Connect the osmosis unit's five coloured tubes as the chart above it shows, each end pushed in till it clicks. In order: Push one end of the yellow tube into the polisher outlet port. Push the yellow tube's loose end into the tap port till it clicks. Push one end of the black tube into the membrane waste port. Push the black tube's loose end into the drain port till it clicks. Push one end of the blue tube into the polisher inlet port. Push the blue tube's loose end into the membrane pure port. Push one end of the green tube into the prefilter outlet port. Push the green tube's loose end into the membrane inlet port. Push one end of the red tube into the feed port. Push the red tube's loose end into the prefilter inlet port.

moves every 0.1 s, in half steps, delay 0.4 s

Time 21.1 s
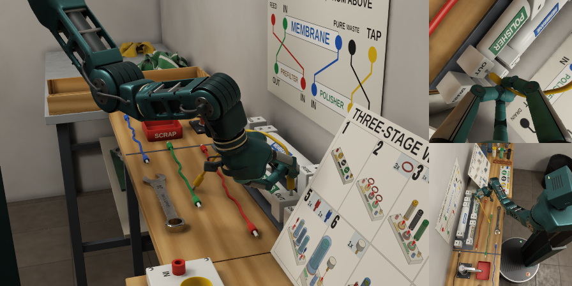C519 R529601502570553547542415532008t500517629i509505651m492505651e447561525

hold
R502508499
R502516499
R502520499t500501498
R500526500
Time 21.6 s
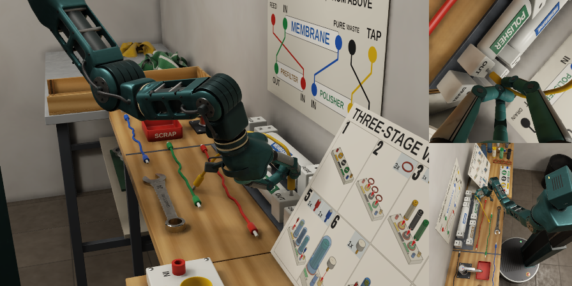C519 R529601502570553548542415532008t500517629i509505651m492505651e447560525

R501528502t500500499
R499530502
R499538502t500500501
R501540504
R501540504
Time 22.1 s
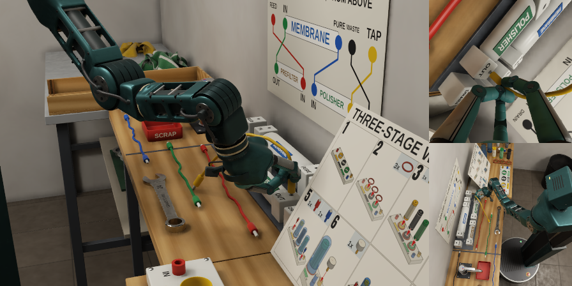C519 R529603502571552548541415532009t500518627i509505651m491505651e447560524

R503528503
R501520502
R502510501
R502498501
R502488501
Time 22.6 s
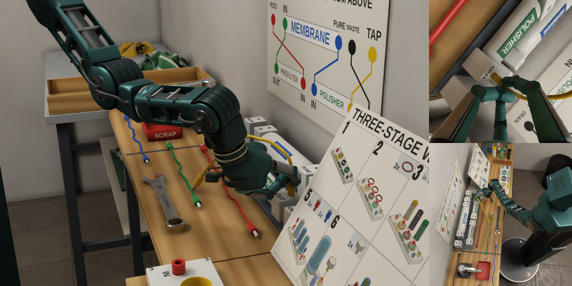C519 R529606502571551548540414533010t500518628i511506651m491505651e447560524

R502488501t500500498
R502488499
Rt500500499
hold
Ri486492491
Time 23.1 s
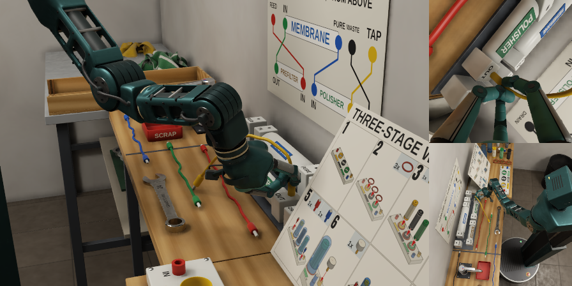C519 R529605502570553548543415532008t500518628i509505651m492504651e447560525

Rt500500501i485491490m513492491
Ri501500498m498501498
Rt500499501i511506499m489506499
Rt500499502
Ri508504500m492505501
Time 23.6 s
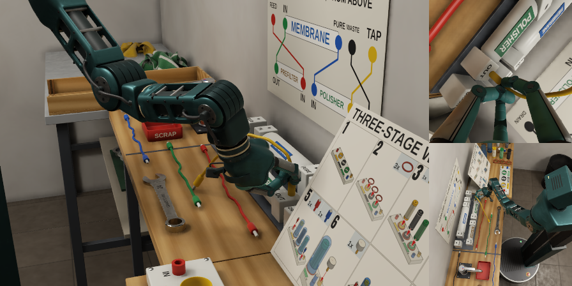C519 R529604502570554547543416532008t500518627i509505651m493504651e447560525

Rt500500502i500500502m499500502
Ri496498502m502499502
Rt500501498m503498502
Rt500501497
Ri498499500
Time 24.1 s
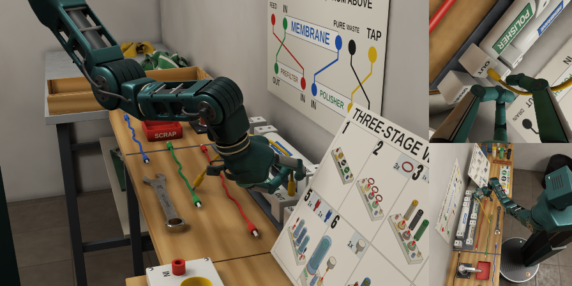C519 R529603501570553547542415533022t500517629i519511650m483510650e448560524

hold
hold
R482488488t500488514i496498501m504498500
R464468477t500468524i501501500m499501499
R455438473492496494500t500464521i506504500m494504500
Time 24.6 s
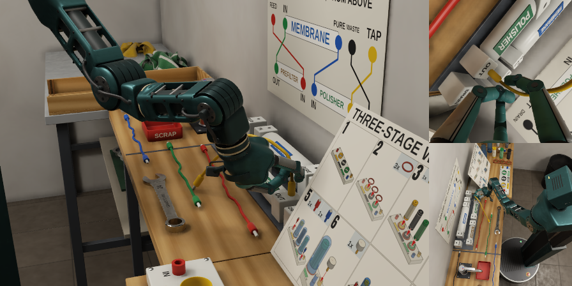C519 R529603502570553547542415532018t500518627i514508652m486508653e447560525

R460416484483488490500t500473511m493504500
R482410517472480487500
R504418553463474486500
R508444581457472487500
R500468589456470492500t500499500
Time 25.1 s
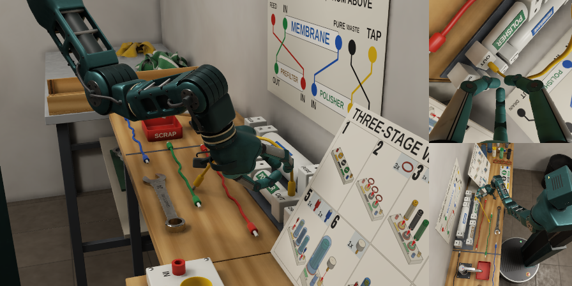C519 R521592497570554546538416539022t500482651i517510652m482510653e443563523

R485494589456470498500t500499500
R471512583457470502500
R457528576456472506500
R445534571455474510500
R431538565454476515500
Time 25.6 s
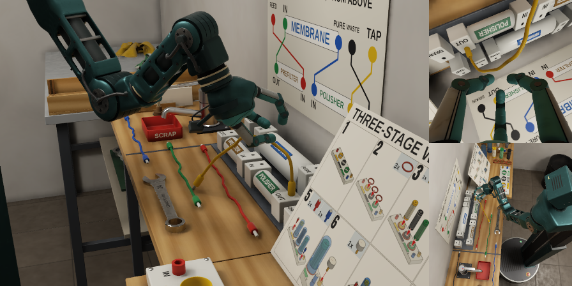C519 R520579516564565541518436575028t500478652i519511653m480511653e443570536

R418540556455478519500
R405542547456480523500
R400542536459482524500
R407540524462486521500
R423540513468488519500
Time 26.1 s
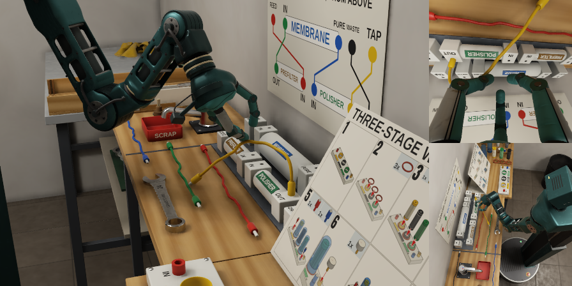C519 R504589533548585523503473596029t500477652i519511653m480511653e433581555

R454542505479492514500
R482540501490496507500
R496528499495498504500
R500514500
hold
